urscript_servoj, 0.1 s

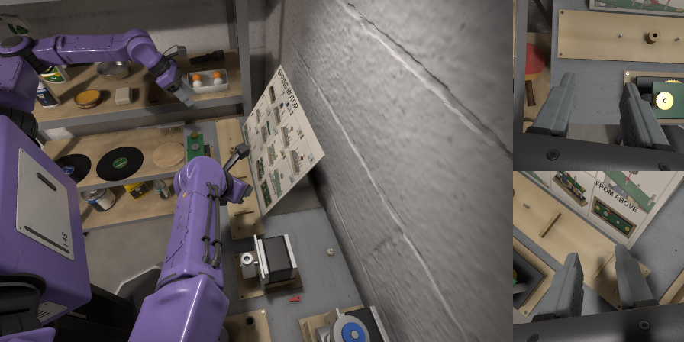R joints 126 41 56 122 64 53 44, 509 -74 177, 49 28 -82, 48 -88 -1, 34. L joints 132 83 52 115 73 72 -15, 523 345 189, 45 -21 -87, -43 -90 0, 46. Torso joints 780. Base. Camera 374 -417 721, 29 54 -79, 87 -49 -2
servoj([2.1919, 0.7181, 0.9707, 2.1326, 1.1088, 0.9323, 0.7706]) # right
rq_move(162) # right
servoj([2.3009, 1.4496, 0.9028, 2.0023, 1.2703, 1.2625, -0.2611]) # left
rq_move(130) # left
set_torso([0.780])
set_base([0.000, 0.000, 0.0000])

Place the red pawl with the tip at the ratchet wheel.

servoj([2.2735, 0.8856, 0.8850, 2.1733, 1.0947, 0.9867, 0.7152]) # right
servoj([2.3012, 1.4495, 0.9028, 2.0029, 1.2688, 1.2636, -0.2603]) # left
set_base([0.000, 0.000, -0.0001])
